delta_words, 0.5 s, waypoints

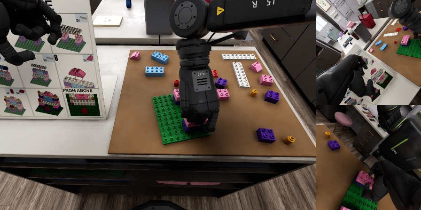R 98 328 206, -1 100 1, 19 1 -98, 16, tips 17 25 107, 17 67 108, 6 45 63, -10 42 56, -22 42 51. L -210 165 247, 0 100 1, -37 0 -93, 21, tips 16 -22 107, 17 -72 108, 7 -44 74, -10 -41 66, -21 -39 59. Base. Head 2 42. Camera 387, 0 80 60, 100 1 0

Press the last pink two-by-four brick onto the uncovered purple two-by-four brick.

R down 14 near 1 tipaway 1 tipright 1 close 16t502524488i504479488m500499501r500500500l500500500 L right 0 open 1t501500500i500500500m500500500r500500500l500500500 B500500500 E500500
